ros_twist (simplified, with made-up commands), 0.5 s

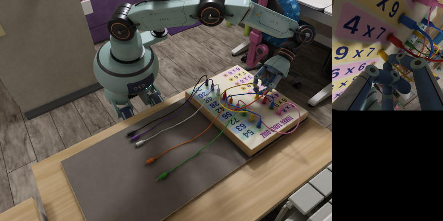R 491 291 79, 8 -76 -64, 4 -64 77, 16, tips 0 28 101, 8 4 144, -9 5 144. Base. Camera 948 -386 780, -61 34 -72, 54 84 -7

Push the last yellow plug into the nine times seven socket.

twist: {linear: {x: 0.001, y: -0.006, z: 0.013}, angular: {x: 0.00, y: 0.00, z: 0.00}}
gripper: {position: 0.000}
thumb: {thumb_x: 0.000, thumb_y: 0.000, thumb_z: 0.002}
index: {index_x: -0.002, index_y: -0.004, index_z: -0.004}
middle: {middle_x: 0.002, middle_y: -0.004, middle_z: -0.003}
cmd_vel: {linear: {x: 0.000, y: 0.000}, angular: {z: 0.000}}
